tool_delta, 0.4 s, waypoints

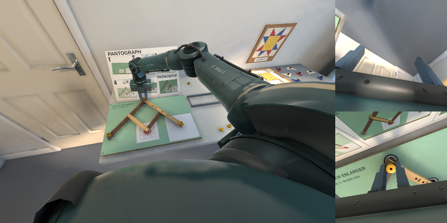R -145 479 528, 0 100 0, 100 0 6, 20. L -531 204 24, 0 100 0, -82 0 -57, 110. Base. Head -35 49. Camera 533, 0 75 66, 100 0 0

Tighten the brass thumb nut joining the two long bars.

R500500500500500606480 L500500500 B500500500
